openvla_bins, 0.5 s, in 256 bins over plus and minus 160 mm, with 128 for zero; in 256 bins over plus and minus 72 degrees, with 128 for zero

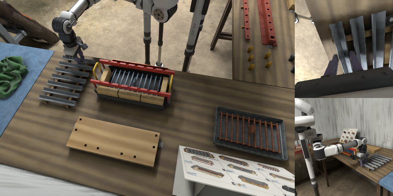R -375 -217 968, 3 47 88, -22 86 -46, 33. Base. Camera 770, -3 -48 -88

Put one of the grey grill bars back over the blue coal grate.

128 129 129 128 129 129 42 128 128 128
